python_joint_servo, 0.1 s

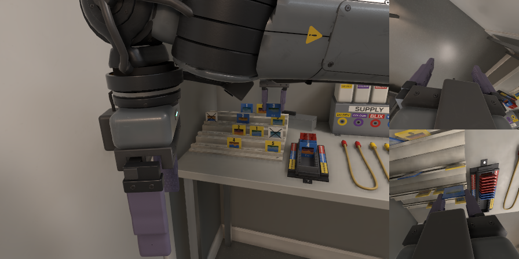R joints 64 86 -114 116 -43 -22 -138, 241 -443 150, 1 0 -100, -94 35 -1, 49. L joints 20 -5 1 85 -17 -106 17, 539 199 221, 0 0 -100, 0 -100 0, 94. Torso joints 786. Base. Camera 487 438 397, 4 -94 -34, -100 -2 -6
right.servo_j([1.113, 1.494, -1.984, 2.020, -0.758, -0.377, -2.409])
right.gripper.move(0.049)
left.servo_j([0.352, -0.079, 0.017, 1.489, -0.290, -1.852, 0.291])
left.gripper.move(0.094)
torso.move(0.786)
base.move(0.000, 0.000, 0.000)

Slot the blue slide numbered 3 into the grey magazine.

right.servo_j([1.055, 1.440, -2.002, 2.105, -0.719, -0.490, -2.324])
right.gripper.move(0.047)
